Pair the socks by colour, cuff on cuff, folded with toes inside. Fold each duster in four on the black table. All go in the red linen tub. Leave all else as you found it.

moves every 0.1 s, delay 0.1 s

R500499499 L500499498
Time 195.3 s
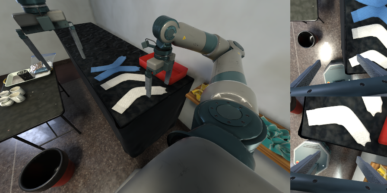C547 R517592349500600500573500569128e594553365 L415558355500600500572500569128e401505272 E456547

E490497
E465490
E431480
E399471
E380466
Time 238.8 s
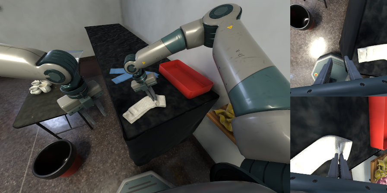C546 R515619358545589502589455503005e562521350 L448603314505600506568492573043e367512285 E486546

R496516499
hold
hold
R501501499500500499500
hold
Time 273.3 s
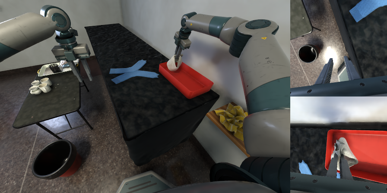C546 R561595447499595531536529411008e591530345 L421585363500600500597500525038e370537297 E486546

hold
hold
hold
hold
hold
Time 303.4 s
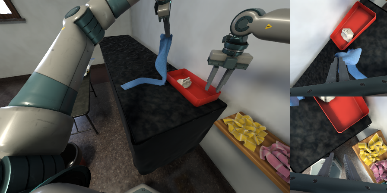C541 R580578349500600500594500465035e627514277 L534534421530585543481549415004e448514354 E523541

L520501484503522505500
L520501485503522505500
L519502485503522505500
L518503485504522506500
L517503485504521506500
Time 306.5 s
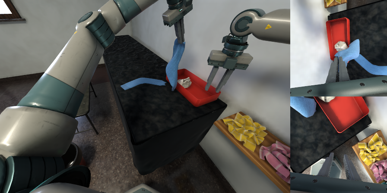C541 R580578349500600500594500465035e627514277 L551540408539588527421547461004e456517355 E523541

L500520498505513503500
L499522498505513503500
L496523497
L492524494
L486524491
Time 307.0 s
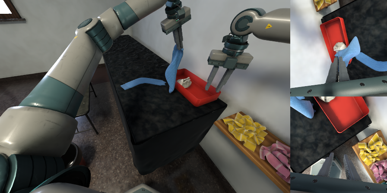C541 R580578349500600500594500465035e627514277 L550548408540588526414546477004e453522357 E523541

L481525487500501500500
L477526485
L474527484
L473528484499499500500e465517502
L473528483498498499500
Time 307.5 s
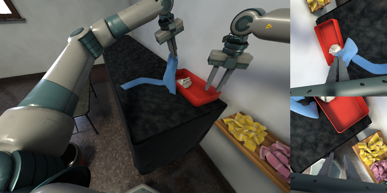C541 R580578349500600500594500465035e627514277 L544558404541588526414546478004e442529359 E523541

L473529483497497499500
L473531482497497499500
L472531482497496499500
L471532481497496498500
L470532482497496498500
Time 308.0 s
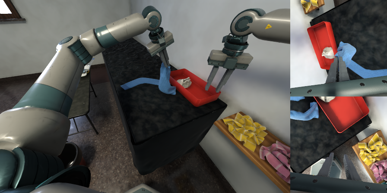C541 R580578349500600500594500465035e627514277 L532571398541588526416547473004e428536359 E523541

L469532481497497498500
L469532481497497499500
L469532481497497499500
L469532481497496499500
L470531482497496499500e466517489
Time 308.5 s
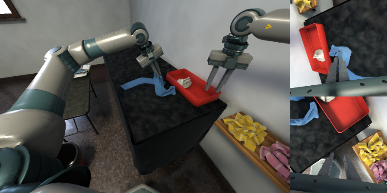C541 R580578349500600500594500465035e627514277 L522582392542587525418548468004e413544357 E523541

L470530482497495499500e467515488
L470531482498495499500e468514487
L471531481499495500500
L470531481499495500500
L470530481499494500500
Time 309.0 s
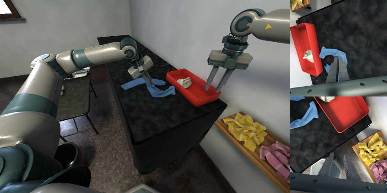C541 R581578349500600500594500465035e627514277 L509596384541588525421548461004e400550352 E523541

L469530481499494500500
L470530481499494500500
L471529481499494500500
L472529482499494500500
L473528483499494500500
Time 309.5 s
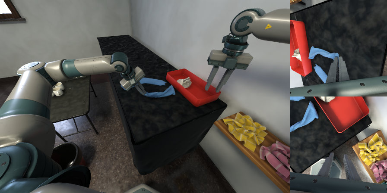C541 R581578349500600500594500465035e627514277 L497608378539588528425548454004e388556345 E523541

L475526484499494500500
L478525485499494500500
L480523486499495500500
L481522487499495500500
L483520488499496499500
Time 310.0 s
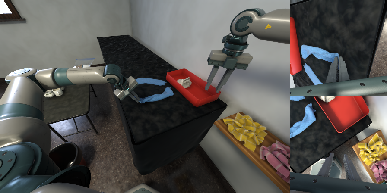C541 R581578349500600500594500465035e627514277 L488618372537588529429548448004e380560339 E523541

L485520489499496499500
L487518489500496499500
L488517490500496500500
L492511493
hold
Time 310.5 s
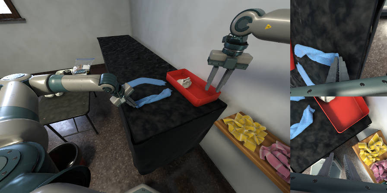C541 R581578349500600500594500465035e627514277 L482626369537588531432548444004e374563334 E523541

hold
hold
hold
R495502508500503500500 L500499498
R489504517500506500500
R484507525500509500500
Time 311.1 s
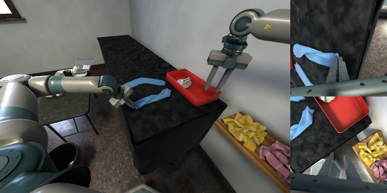C541 R580578350500600500593500464035e627514278 L481627368536588531433548443004e373564334 E523541

R482508529500510500500
R481509529500511500500
R481509529501510500500e471505525
R481508529501510500500
R482508529501510500500
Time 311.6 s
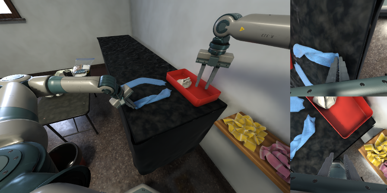C541 R573582361500600499588500452035e617516287 L481627368536588531433548443004e373563333 E523541

R482508530501510500500
R482509530501511500500
R481509530501511500500
R481508529501511500500 L501499499500500499500
R481508529501510500500
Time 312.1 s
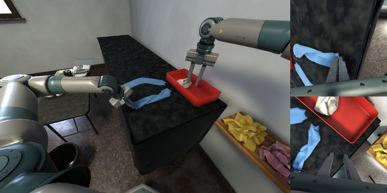C541 R567585372500600499581500441035e605519296 L481627368536588531433548443004e373564333 E523541

R481508529501510500500
R481508530501510500500 L500499499
R482508528501510500500
R487506520
R493503511
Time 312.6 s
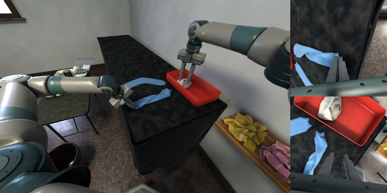C541 R559589384500600499572500430035e590524305 L482627368537588531433548443004e373564333 E523541

R498500504501502500500
hold
R500499499
hold
hold
R502499498 L501499499
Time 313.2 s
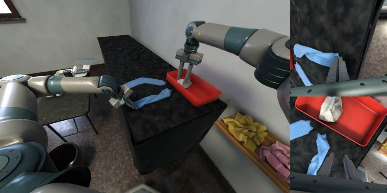C541 R557589387500600500569500428035e586526307 L482627368537588531433548443004e373564333 E523541

R504499497 L503499499 B500500502
R506499496500501500500 L505499499500501501500 B500499504
R507499495 L506499499 B501499506
R509499494500502500500 L508498499500502500500 B501499507
R511499493500502500500 L510499500500502500500 B501499509
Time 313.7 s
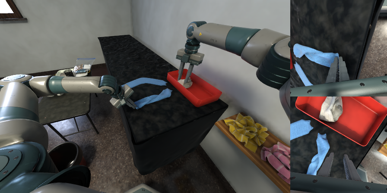C541 R559590387500600500569500427035e587525306 L483627368537588531433548444004e374564334 E523541

R513499492500503500500 L512499500500503500500 B501498510
R515498490500503500500 L513498499500503500500 B501498512
R518499489500503500500 L515498499500503500500e511499510 B502498513
R520499488500504500500 L517498499500504500500 B502498514
R520499488500504500500 L519499499500504500500 B502497515
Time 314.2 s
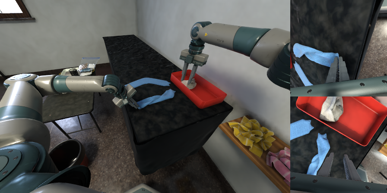C541 R563590384500600500566500425035e593524304 L487627368538588529431548446004e377564337 E523541

R523499486500505500500e520495490 L520499499500505500500 B502497517
R523498485500505500500 L521499498501505500500 B502497519
R525498484500505500500 L522499498501505500500 B502497520
R525499483500505500500 L524499498500505500500 B502497520
R527499481500505500500 L526499497500505500500 B502497521
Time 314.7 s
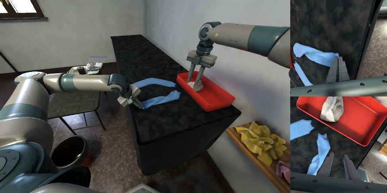C541 R572589380500600500561500421035e602522299 L494627368540588527427548451004e383565341 E523541

R529500480500506500500 L527498497500506500500 B503496522
R529499479500506500500 L527499496500506500500 B503496523
R530499478500507500500 L528498496500506500500 B503496524
R530499477500507500500 L528499495500507500500 B502496525
R529499475500507500500 L529498494501507499500 B503496525
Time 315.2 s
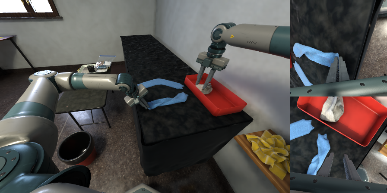C541 R582590373500600500555500416035e613521292 L504627367541588524424548456004e392566347 E523541

R530499474500507501500 L530499494501507499500 B503496525
R530499474499507501500 L530499493500507500500 B503496525
R530500474499507500500e524498478 L530499493500507500500 B503496526
R530499473499507500500e523496477 L530498492500507500500 B503496526
R529499472500507500500 L530499492500507500500 B503496526
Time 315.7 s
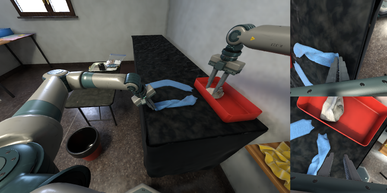C541 R594590363500600500547500412035e624520283 L515627365544588520420548464004e401567351 E523541

R528499471500507500500 L530499491500507500500 B503496526
R528499471500507500500 L529499491500507500500 B503496525
R527499472500506500500 L529499490500507500500e527499510 B503496525
R526498472500506500500 L528499490501506500500 B503496525
R524499472500506500500 L527499490501506500500 B503496524
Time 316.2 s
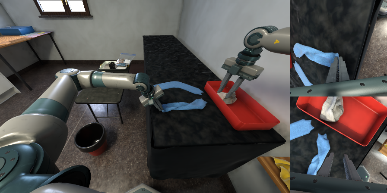C541 R604590353500600500538500408035e633518272 L527627362545588515417548471004e411568356 E523541

R523499471499507500500 L526499489500506500500 B502496523
R522499472499507500500 L525499489500506500500 B502497523
R521499472499506500500 L524499489500506499500 B502497522
R519499474500506500500e515500476 L523499489500506499500 B503497521
R518499474500505500500e514500477 L522499489500506500500 B503497520
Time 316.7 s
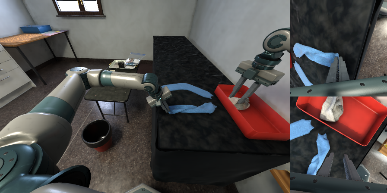C541 R613589343500600500530500405035e641518262 L537627358546588512415548478004e421567359 E523541

R518499475500505500500e513500478 L521499489500505500500 B502497519
R516499476500505500500e512501479 L519499490500505500500 B502497518
R514498477500505500500 L517499490500505500500 B502497517
R513499479500504500500 L516499491500504500500 B502497515
R511500481499504500500 L515499492500504500500 B501498514
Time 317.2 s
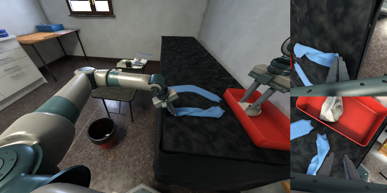C541 R620589333500600501524501403035e647518252 L545627355547588508414548484004e429568360 E523541

R510499483500503500500 L513499492 B501498513
R508499484500503500500 L511499492500503499500 B501498511
R507498486500503500500 L510499493500503499500 B501498509
R507499488 L509499494 B501499508
R505499490500502500500 L507499495500502500500 B501499507
